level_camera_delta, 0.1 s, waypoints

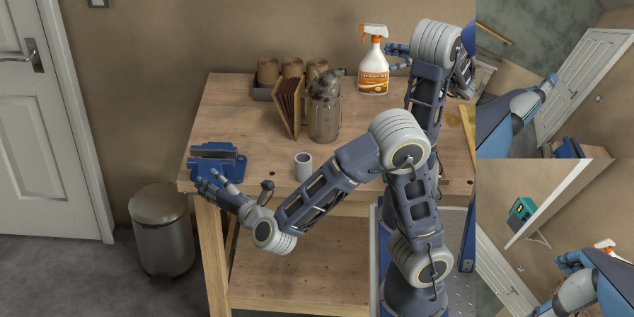R 361 1065 1672, -100 0 6, 6 -8 100, 81, tips 13 -10 103, 18 89 104, 3 90 105, -11 90 102. L -79 1069 1200, 10 9 99, 99 -5 -9, 29, tips 57 -80 66, 22 -117 86, 3 -125 90, -14 -119 85. Camera 2328, -4 64 76, 100 6 0

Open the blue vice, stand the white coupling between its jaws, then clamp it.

R500500500500500500500 L500500500500500500495t493498501i501502502m500510506r500503503
